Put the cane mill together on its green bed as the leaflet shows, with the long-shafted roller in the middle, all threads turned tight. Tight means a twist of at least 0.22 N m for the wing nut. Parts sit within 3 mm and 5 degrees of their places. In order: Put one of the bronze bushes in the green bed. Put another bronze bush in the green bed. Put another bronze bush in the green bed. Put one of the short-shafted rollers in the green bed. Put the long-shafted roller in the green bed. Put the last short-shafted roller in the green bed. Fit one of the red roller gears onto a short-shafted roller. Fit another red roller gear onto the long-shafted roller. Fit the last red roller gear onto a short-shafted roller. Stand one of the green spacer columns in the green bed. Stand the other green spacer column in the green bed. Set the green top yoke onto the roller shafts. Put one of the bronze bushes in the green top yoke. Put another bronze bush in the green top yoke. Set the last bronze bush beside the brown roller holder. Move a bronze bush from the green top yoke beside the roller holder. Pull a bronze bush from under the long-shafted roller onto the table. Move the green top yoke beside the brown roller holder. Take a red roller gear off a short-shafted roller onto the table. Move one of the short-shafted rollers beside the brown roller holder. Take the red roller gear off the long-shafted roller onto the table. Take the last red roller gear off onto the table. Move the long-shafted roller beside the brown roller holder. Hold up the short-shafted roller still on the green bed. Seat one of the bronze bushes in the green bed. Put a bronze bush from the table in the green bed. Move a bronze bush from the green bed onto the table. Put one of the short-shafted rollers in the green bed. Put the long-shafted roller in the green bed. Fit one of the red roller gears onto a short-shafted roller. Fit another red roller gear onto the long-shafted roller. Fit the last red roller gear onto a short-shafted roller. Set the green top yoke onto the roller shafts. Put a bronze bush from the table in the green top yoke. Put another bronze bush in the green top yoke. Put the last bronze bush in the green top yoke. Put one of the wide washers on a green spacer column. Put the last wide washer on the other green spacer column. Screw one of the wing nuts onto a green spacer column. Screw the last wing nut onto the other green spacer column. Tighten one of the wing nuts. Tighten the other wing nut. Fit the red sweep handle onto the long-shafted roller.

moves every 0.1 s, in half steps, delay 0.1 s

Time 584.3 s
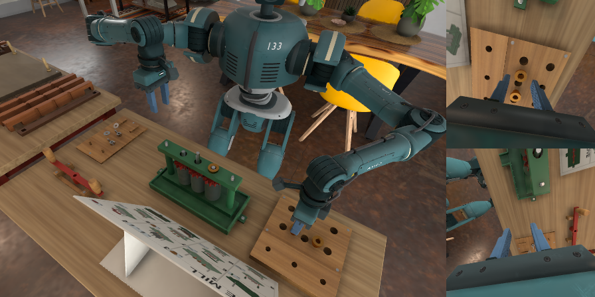C546 R452612403499600499448499415041e403577453 L553652328500600499554501584044e621593362

R433506574 L502500500
R440508566
R456510550
R469508531
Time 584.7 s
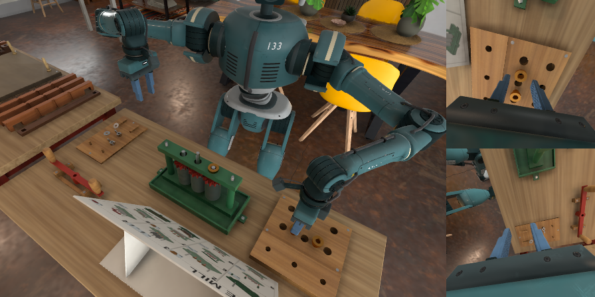C546 R438613418500600498448498415041e400581477 L553652328500600499554501584044e621593362

R483508517
R492508508
hold
hold
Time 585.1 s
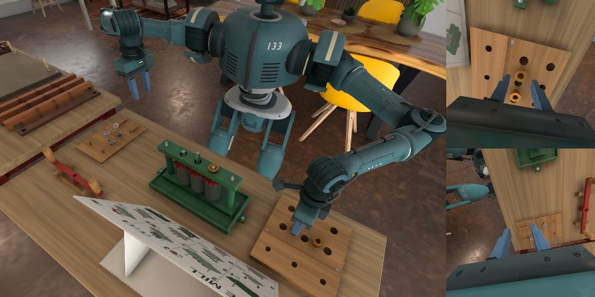C546 R435615421499600499448499415041e401582485 L553652328500600499554501584044e621593362

hold
L500512500502500500500
L500524500
L500532500
L500530500
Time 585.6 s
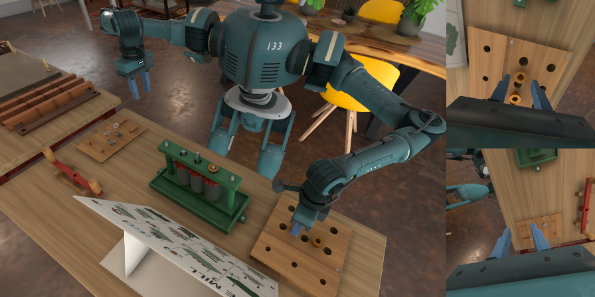C546 R435615421499600499448499415041e401582485 L553655328500600500554500584044e620594362

L500522502
L498512500
L498506500
hold
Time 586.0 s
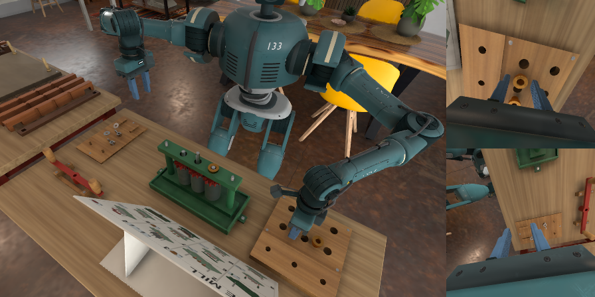C546 R435615421499600499448499415041e401582485 L553659328500600500554500584044e620596362

hold
L500500500500500500460
L500500500500500500460
L500500500500500500460
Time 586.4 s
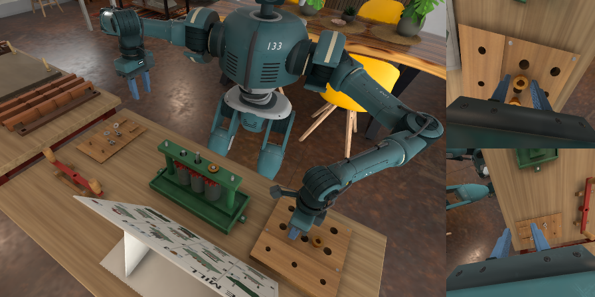C546 R435615421499600499448499415041e401582485 L553660328500600500554500584038e620596362

L500500500500500500467
hold
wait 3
L500488500
L500474502
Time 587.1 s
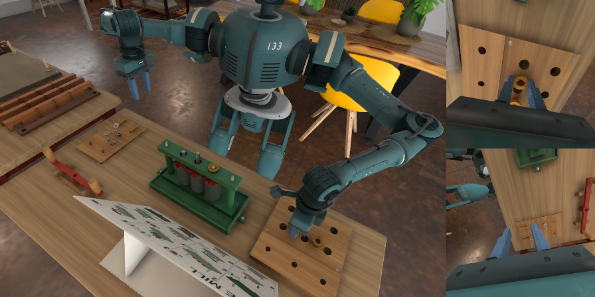C546 R435615421499600499448499415041e401582485 L553660328500600500554500584028e620596362

L498466502
L494464506
L485462517500496500500
L475460529500492500500
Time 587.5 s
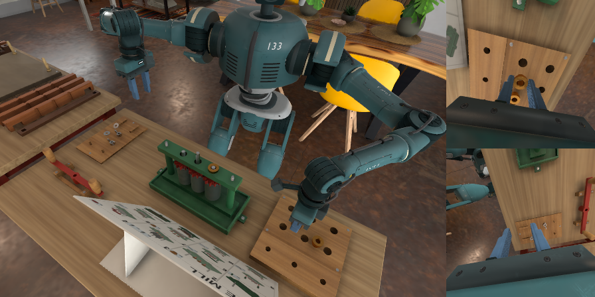C546 R435615421499600499448499415041e401582485 L552652329500600500554500584028e620594362

L459452541500490500500
L448446550502488500500e469478483
L438442552502486500500
L434442552500486500500
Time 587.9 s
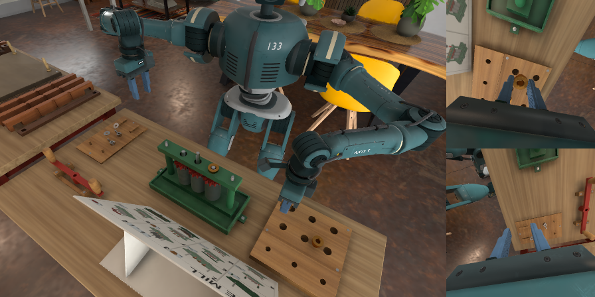C546 R435615421499600499448499415041e401582485 L543642339500600500547500589028e617591360

L430442553500486500500
L428442551500486500500
L426442547500484500500
L425444543502484500500e423468485
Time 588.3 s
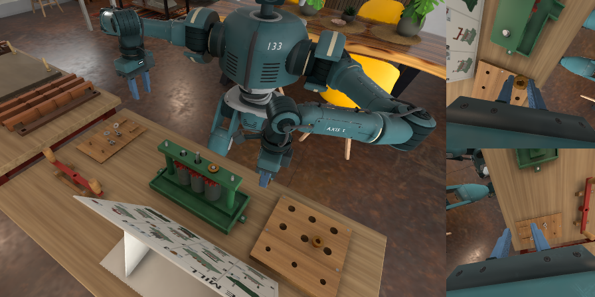C546 R435615421499600499448499415041e401582485 L527629350500600499537501593028e604586355

L423448541502486502500e426462491
L423450539500488502500e422468495
L427456535500488500500e424476499
L427458533500488500500e424468505
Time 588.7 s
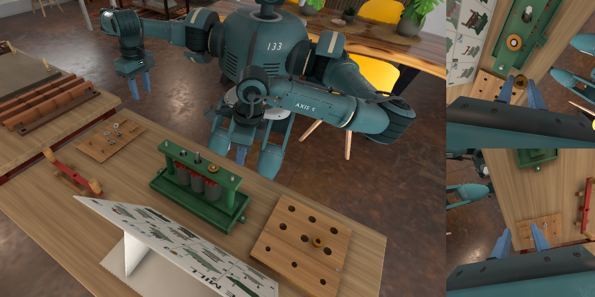C546 R435615421499600499448499415041e401582485 L511618358500600500527500596028e587579352

L431466528500488500500e434458510
L433470524500488502500e437452516
L437474520500488502500
L441480518500490500500
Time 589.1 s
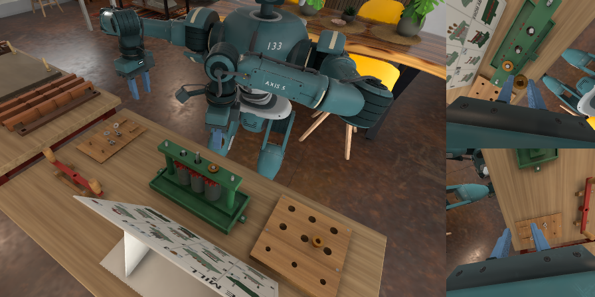C546 R435615421499600499448499415041e401582485 L496611364500600500517500598028e571570354

L445486516500490500500
L448492514500490500500
L452500512500492502500
L456506508500492502500
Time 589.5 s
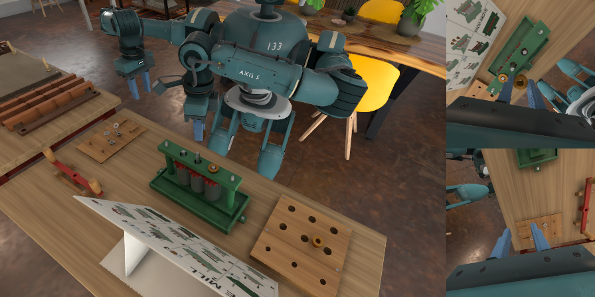C546 R435615421499600499448499415041e401582485 L484608368501600500510500600028e559568358

L462512505500492500500
L468518503498494500500
L474526503498496500500
L480530503500496500500
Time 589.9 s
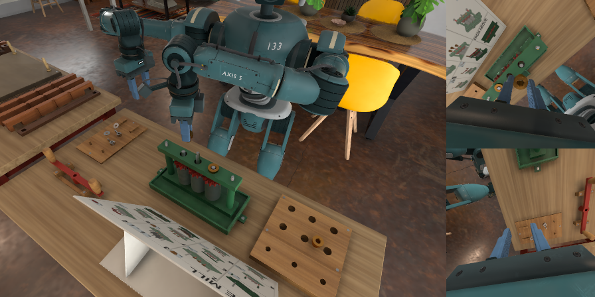C546 R435615421499600499448499415041e401582485 L476611369500600499505501600028e551569361

L486532501
L492530500
L496522500
L498512500
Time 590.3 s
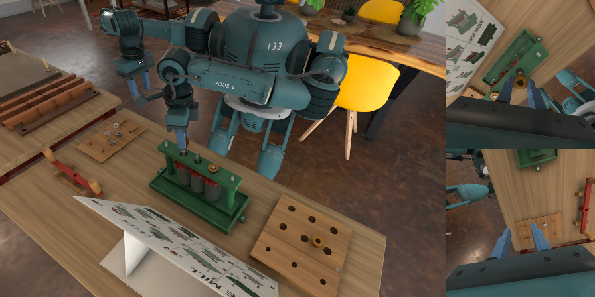C546 R435615421499600499448499415041e401582485 L474618369500600500503500600028e548572362

L500506500
hold
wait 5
L500500498
L498504496498500502500
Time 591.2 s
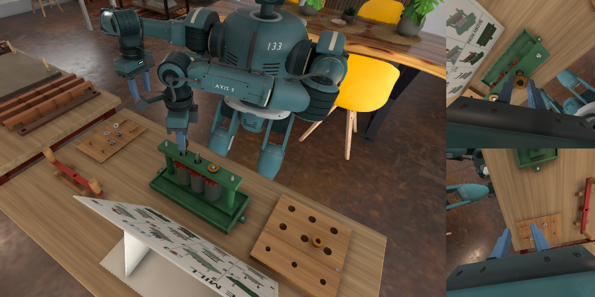C546 R435615421499600499448499415041e401582485 L474619369500600499504501600028e548573362

L498506496
L500508500
L500506500500502500500e500496500
L500506500500508500500
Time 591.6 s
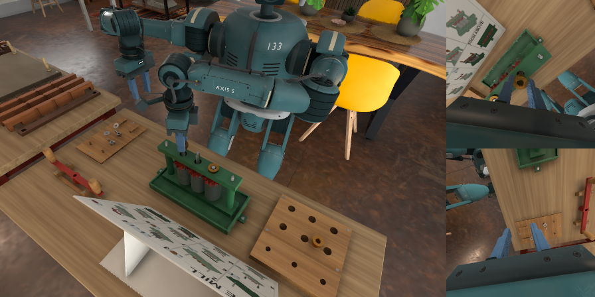C546 R435615421499600499448499415041e401582485 L473620369499600499504501600028e548574361

L500506500500516500500
L500508500500522500500
L500506500500526500500
L500506500500526500500
